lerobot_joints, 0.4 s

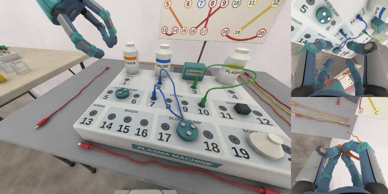R joints 122 107 -92 82 -71 98 -137, 397 -574 1259, 38 8 -92, 72 -66 24, 6, tips 0 -5 122, 15 0 120, 0 14 120, -5 0 124. L joints 76 61 -71 115 -75 53 56, 410 97 992, -1 -58 -82, 99 -11 7, 41, tips 0 27 123, 27 0 123, 0 -27 123, -27 0 123. Torso joints 452. Base. Head 0 41. Camera 161 0 1053, 75 0 -66, 0 -100 0
{"right_j1.pos": 122.5, "right_j2.pos": 107.0, "right_j3.pos": -91.9, "right_j4.pos": 81.9, "right_j5.pos": -70.7, "right_j6.pos": 97.9, "right_j7.pos": -137.2, "right_grip.pos": 5, "right_thumb_x.pos": 0.0, "right_thumb_y.pos": -5.3, "right_thumb_z.pos": 121.7, "right_index_x.pos": 14.8, "right_index_y.pos": 0.0, "right_index_z.pos": 120.5, "right_middle_x.pos": 0.0, "right_middle_y.pos": 13.9, "right_middle_z.pos": 120.4, "right_ring_x.pos": -4.7, "right_ring_y.pos": 0.0, "right_ring_z.pos": 123.6, "left_j1.pos": 75.8, "left_j2.pos": 60.9, "left_j3.pos": -71.1, "left_j4.pos": 115.0, "left_j5.pos": -75.4, "left_j6.pos": 53.5, "left_j7.pos": 56.3, "left_grip.pos": 33, "left_thumb_x.pos": 0.0, "left_thumb_y.pos": 27.4, "left_thumb_z.pos": 123.4, "left_index_x.pos": 27.4, "left_index_y.pos": 0.0, "left_index_z.pos": 123.3, "left_middle_x.pos": 0.0, "left_middle_y.pos": -27.5, "left_middle_z.pos": 123.1, "left_ring_x.pos": -27.3, "left_ring_y.pos": 0.0, "left_ring_z.pos": 123.0, "t1.pos": 452.0, "forward.pos": 0.0, "left.pos": 0.0, "turn_left.pos": 0.0, "pan.pos": 0.1, "tilt.pos": 41.0}

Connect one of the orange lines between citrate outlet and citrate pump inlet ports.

{"right_j1.pos": 125.1, "right_j2.pos": 108.6, "right_j3.pos": -85.1, "right_j4.pos": 97.1, "right_j5.pos": -70.0, "right_j6.pos": 91.6, "right_j7.pos": -124.7, "right_grip.pos": 0, "right_thumb_x.pos": 0.0, "right_thumb_y.pos": 6.3, "right_thumb_z.pos": 114.4, "right_index_x.pos": 0.7, "right_index_y.pos": 0.0, "right_index_z.pos": 113.1, "right_middle_x.pos": 0.0, "right_middle_y.pos": 1.7, "right_middle_z.pos": 114.0, "right_ring_x.pos": 17.3, "right_ring_y.pos": 0.0, "right_ring_z.pos": 108.4, "left_j1.pos": 76.3, "left_j2.pos": 62.1, "left_j3.pos": -70.4, "left_j4.pos": 118.7, "left_j5.pos": -82.2, "left_j6.pos": 52.6, "left_j7.pos": 46.2, "left_grip.pos": 33, "left_thumb_x.pos": 0.0, "left_thumb_y.pos": 27.5, "left_thumb_z.pos": 123.4, "left_index_x.pos": 27.5, "left_index_y.pos": 0.0, "left_index_z.pos": 123.2, "left_middle_x.pos": 0.0, "left_middle_y.pos": -27.6, "left_middle_z.pos": 123.0, "left_ring_x.pos": -27.4, "left_ring_y.pos": 0.0, "left_ring_z.pos": 122.9, "t1.pos": 452.0, "forward.pos": 0.0, "left.pos": 0.0, "turn_left.pos": 0.0, "pan.pos": 0.0, "tilt.pos": 41.0}
